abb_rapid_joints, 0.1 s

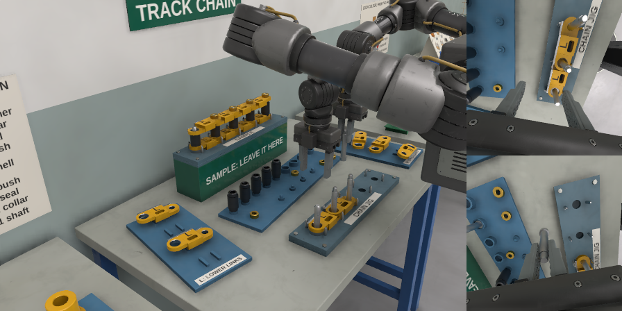R joints 104 22 -112 112 -70 5 86, 480 -160 153, 2 0 -100, -100 -5 -2, 15. L joints 107 14 -111 121 -67 5 106, 418 101 165, 0 0 -100, -100 -1 0, 62. Torso joints 806. Base. Camera -112 947 667, 64 -65 -42, -73 -68 -4
T_ROB_R: MoveAbsJ [103.9,22.1,-112.3,112.0,-69.6,4.7,85.7], vmax, fine, tool0;
T_ROB_R: g_MoveTo 15.0;
T_ROB_L: MoveAbsJ [106.7,13.5,-111.2,121.3,-66.9,5.1,106.2], vmax, fine, tool0;
T_ROB_L: g_MoveTo 61.7;
Set_torso [805.5];
Set_base [0.0,0.0,0.0];

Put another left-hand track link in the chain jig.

T_ROB_R: MoveAbsJ [102.6,18.0,-109.4,123.6,-70.7,1.2,101.1], vmax, fine, tool0;
T_ROB_R: g_MoveTo 0.0;
T_ROB_L: MoveAbsJ [106.8,22.6,-114.1,118.3,-67.3,5.6,92.4], vmax, fine, tool0;
Set_base [0.2,0.0,0.0];
